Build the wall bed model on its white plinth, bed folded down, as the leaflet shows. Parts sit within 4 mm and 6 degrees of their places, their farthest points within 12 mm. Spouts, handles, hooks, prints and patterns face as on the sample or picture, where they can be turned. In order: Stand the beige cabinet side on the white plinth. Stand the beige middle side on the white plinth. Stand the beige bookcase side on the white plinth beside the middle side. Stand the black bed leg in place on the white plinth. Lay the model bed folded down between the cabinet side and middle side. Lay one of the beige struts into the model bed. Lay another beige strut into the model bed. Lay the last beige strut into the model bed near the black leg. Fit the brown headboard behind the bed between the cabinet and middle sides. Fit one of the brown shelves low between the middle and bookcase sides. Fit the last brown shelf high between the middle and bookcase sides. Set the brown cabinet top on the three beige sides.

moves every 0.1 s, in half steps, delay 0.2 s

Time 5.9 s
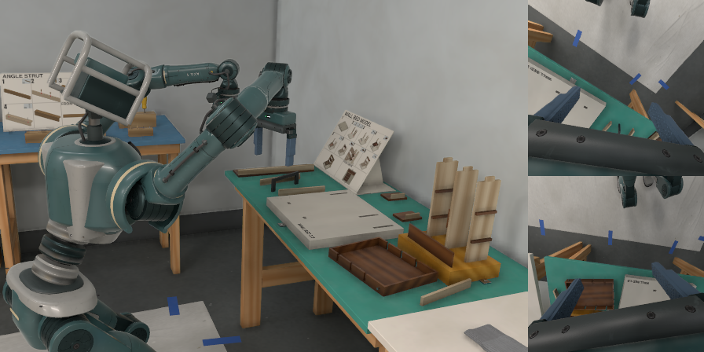C519 R509610594500600499434501575110e485569525 L474621685499600500434500575110e400578686

hold
R500496500 L500496500
R500488500e500488500 L500488500e500488500
R500474500e500474500 L500474500e500474500
R500462500e500462500 L500462500e500462500
R500454500e498456501 L500454500e501458498
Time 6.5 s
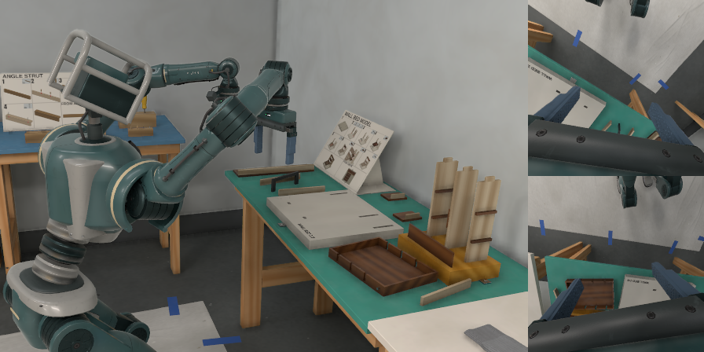C519 R509608594500600499434501575110e485568525 L474619685499600500434500575110e400577686

R500448500e499454502 L500448500e501456498
R500452500e500456500 L500452500e501456498
R500458500e500458500 L499458498e500458500
R500460500e500460500 L500460500e500460500
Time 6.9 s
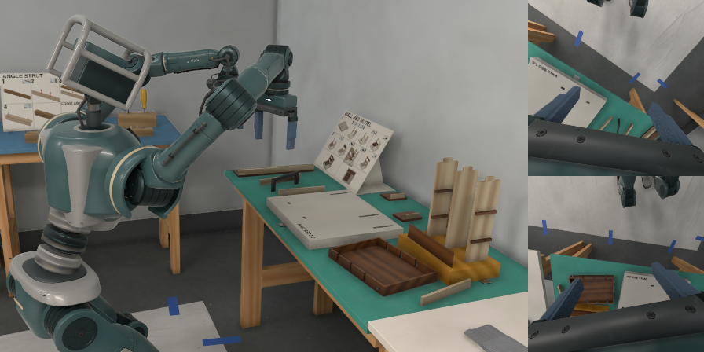C519 R509598594501600499434501575110e484559525 L474608685499600500434500575110e400569685

R500458500e500460500 L500458500e500460500
R500460500e500460500 L500462500e500460500
R500460500e500458500 L500460500e500460500
R500460500e500458500 L500460500e500458500
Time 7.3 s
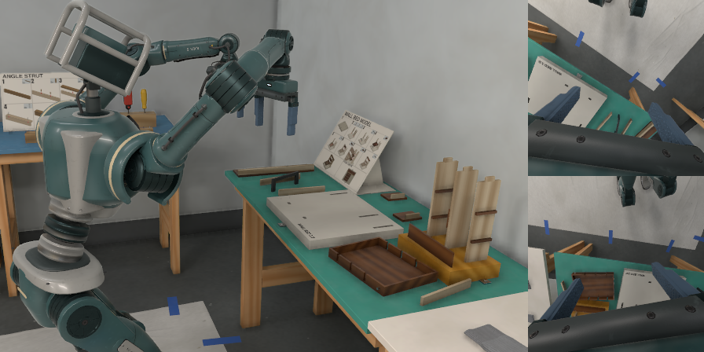C519 R509589594500600499434501575110e484551525 L474599685499600500434500575110e400560685

R500458500e500458500 L500458500e500458500
R500460500e500460500 L500460500e500458500
R500460500e500460500 L500460500e500460500
R500462500e500460500 L500460500e500460500
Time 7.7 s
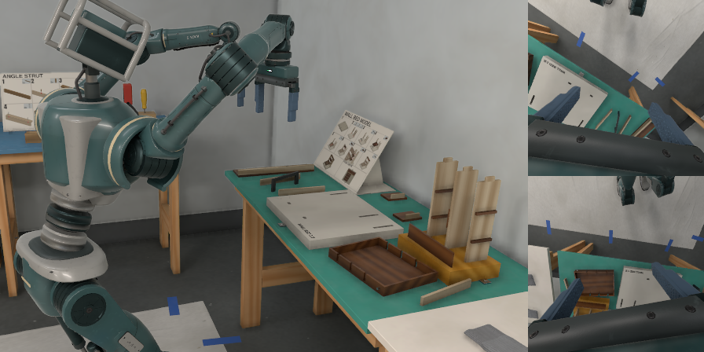C519 R509580594500600499434501575110e484542525 L474591685499600500434500575110e400551685

R500462500e500460500 L500462500e501460502
R500462500e502460499 L500462500e501460502
R500468500e503462497 L500468500e499460502
R500478500e503470497 L500478500e499468504
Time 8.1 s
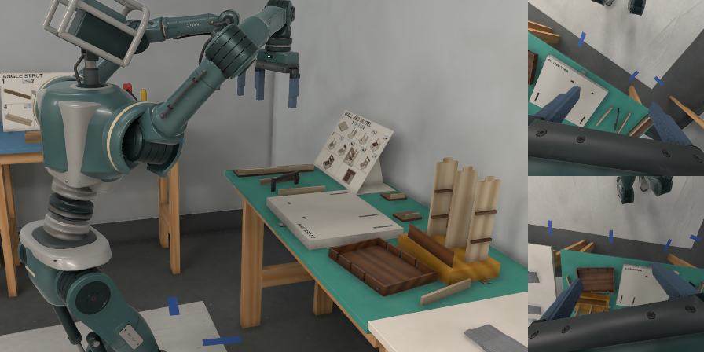C519 R509572594500600499434501575110e484533525 L474582685499600500434500575110e400542685

R500490500
hold
hold
hold
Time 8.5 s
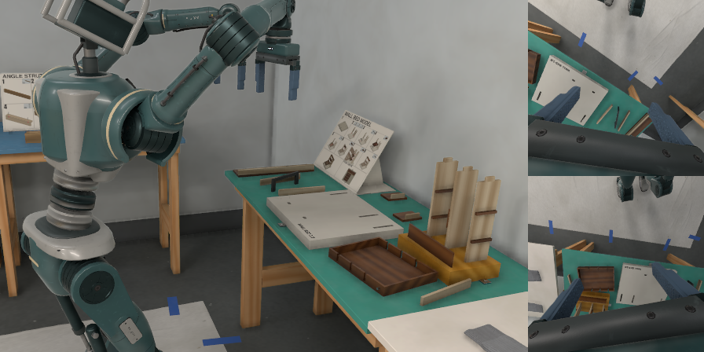C519 R509568594500600499434501575110e485527524 L474579685499600500434500575110e400536686

hold
hold
R501498498
R504498493500504500500
R507496488502508499500
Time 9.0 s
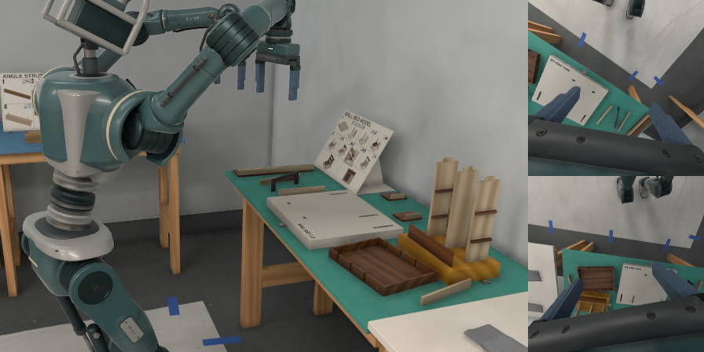C519 R509568594500600499434501575110e485527525 L474579685499600500434500575110e400536686

R511494480504510499500
R512494471504512499500e490504474
R516492464506516498500e486504469
R517492459506520498500e484510463
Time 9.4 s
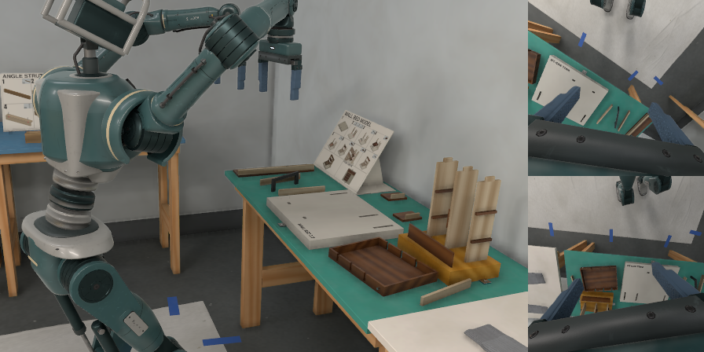C519 R511567590501600501439500579110e484528522 L474579685499600500434500575110e400536686

R519494452506524498500e487516458
R519496446508526500500e486520454
R518498442511526501500e485526450
R517502440511528503500e485532450
